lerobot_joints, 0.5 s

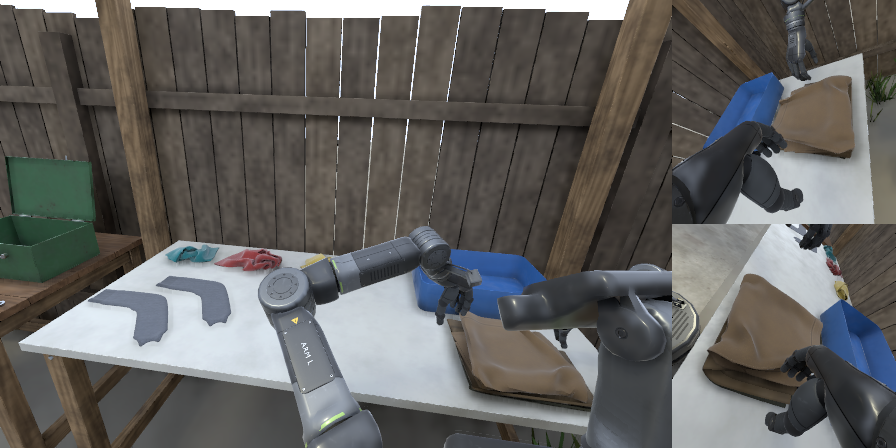R joints 105 55 -75 77 109 -86 -47, 570 -312 96, -4 -13 -99, 32 94 -14, 62, tips 15 8 124, 21 85 125, 4 85 125, -12 86 122, -27 88 109. L joints 121 35 -83 101 97 -69 19, 517 39 184, 0 0 -100, -64 77 0, 63, tips 15 -8 124, 21 -86 125, 4 -86 125, -13 -86 122, -28 -90 109. Torso joints 145. Base. Camera -141 255 641, 93 11 -35, 13 -99 4
{"right_j1.pos": 105.0, "right_j2.pos": 54.7, "right_j3.pos": -75.5, "right_j4.pos": 77.0, "right_j5.pos": 108.9, "right_j6.pos": -86.2, "right_j7.pos": -47.0, "right_grip.pos": 64, "right_thumb_x.pos": 15.0, "right_thumb_y.pos": 8.4, "right_thumb_z.pos": 124.3, "right_index_x.pos": 21.2, "right_index_y.pos": 85.4, "right_index_z.pos": 125.2, "right_middle_x.pos": 4.2, "right_middle_y.pos": 85.2, "right_middle_z.pos": 125.3, "right_ring_x.pos": -12.5, "right_ring_y.pos": 86.0, "right_ring_z.pos": 121.8, "right_little_x.pos": -27.4, "right_little_y.pos": 87.8, "right_little_z.pos": 108.9, "left_j1.pos": 121.2, "left_j2.pos": 35.4, "left_j3.pos": -82.8, "left_j4.pos": 101.1, "left_j5.pos": 96.9, "left_j6.pos": -68.7, "left_j7.pos": 19.3, "left_grip.pos": 66, "left_thumb_x.pos": 15.1, "left_thumb_y.pos": -7.7, "left_thumb_z.pos": 124.1, "left_index_x.pos": 20.8, "left_index_y.pos": -85.6, "left_index_z.pos": 125.3, "left_middle_x.pos": 4.1, "left_middle_y.pos": -85.6, "left_middle_z.pos": 125.1, "left_ring_x.pos": -12.5, "left_ring_y.pos": -85.9, "left_ring_z.pos": 121.6, "left_little_x.pos": -28.3, "left_little_y.pos": -89.5, "left_little_z.pos": 109.2, "t1.pos": 144.8, "forward.pos": 0.0, "left.pos": 0.0, "turn_left.pos": 0.0}

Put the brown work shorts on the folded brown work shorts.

{"right_j1.pos": 103.9, "right_j2.pos": 62.2, "right_j3.pos": -73.7, "right_j4.pos": 94.5, "right_j5.pos": 109.6, "right_j6.pos": -83.8, "right_j7.pos": -37.0, "right_grip.pos": 64, "right_thumb_x.pos": 15.0, "right_thumb_y.pos": 8.3, "right_thumb_z.pos": 124.3, "right_index_x.pos": 21.2, "right_index_y.pos": 85.2, "right_index_z.pos": 125.1, "right_middle_x.pos": 4.2, "right_middle_y.pos": 84.9, "right_middle_z.pos": 125.3, "right_ring_x.pos": -12.7, "right_ring_y.pos": 86.1, "right_ring_z.pos": 121.7, "right_little_x.pos": -27.9, "right_little_y.pos": 87.5, "right_little_z.pos": 109.1, "left_j1.pos": 121.1, "left_j2.pos": 35.4, "left_j3.pos": -82.9, "left_j4.pos": 101.1, "left_j5.pos": 96.8, "left_j6.pos": -68.6, "left_j7.pos": 19.3, "left_grip.pos": 66, "left_thumb_x.pos": 15.2, "left_thumb_y.pos": -7.2, "left_thumb_z.pos": 124.2, "left_index_x.pos": 20.8, "left_index_y.pos": -86.1, "left_index_z.pos": 125.3, "left_middle_x.pos": 4.2, "left_middle_y.pos": -85.6, "left_middle_z.pos": 125.1, "left_ring_x.pos": -13.4, "left_ring_y.pos": -86.4, "left_ring_z.pos": 122.1, "left_little_x.pos": -28.3, "left_little_y.pos": -89.8, "left_little_z.pos": 109.3, "t1.pos": 144.9, "forward.pos": 0.1, "left.pos": 0.1, "turn_left.pos": 0.0}
